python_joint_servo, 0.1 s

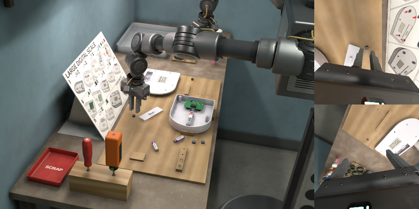R joints 119 38 -122 128 -70 3 -145, 450 -291 199, 11 -9 -99, 64 77 0, 110. L joints 89 -6 -127 43 -62 26 34, 652 92 49, 1 0 -100, 93 -36 1, 20. Torso joints 789. Base. Camera 311 1420 936, 16 -83 -53, -98 -21 5
right.servo_j([2.070, 0.665, -2.135, 2.235, -1.227, 0.048, -2.532])
right.gripper.move(0.110)
left.servo_j([1.559, -0.097, -2.221, 0.749, -1.081, 0.446, 0.602])
left.gripper.move(0.020)
torso.move(0.789)
base.move(0.000, 0.000, 0.000)

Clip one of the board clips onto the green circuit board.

left.servo_j([1.541, -0.100, -2.234, 0.724, -1.070, 0.452, 0.591])
left.gripper.move(0.021)
